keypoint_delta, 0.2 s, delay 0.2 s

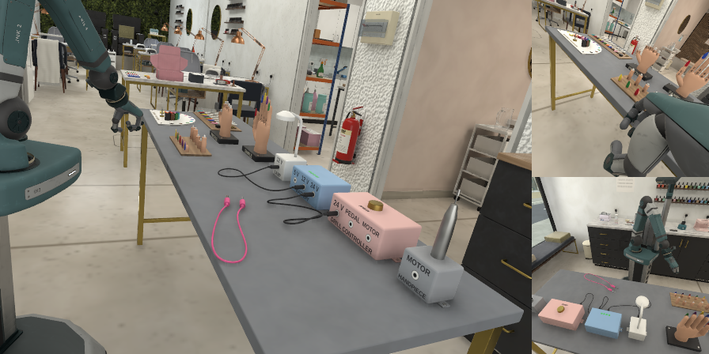R -421 332 1238, -23 95 21, 68 0 74, 12, tips 17 28 106, 18 67 108, 6 43 74. Base. Camera 396, 5 32 95, 99 -14 0

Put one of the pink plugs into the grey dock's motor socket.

R499501500498499497504499504t500500500i500500500m500500500 B475502392
